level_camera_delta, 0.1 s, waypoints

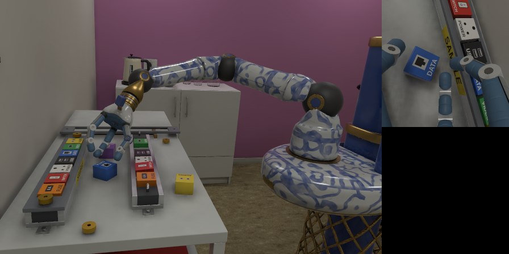R -226 288 729, -33 65 -68, -91 -1 42, 48, tips 0 -65 147, 13 8 147, -13 8 147. Base. Camera 1214, 2 28 96, 100 -6 0

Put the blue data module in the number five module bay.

R500501500500501501500t500499500i500500500m500500500
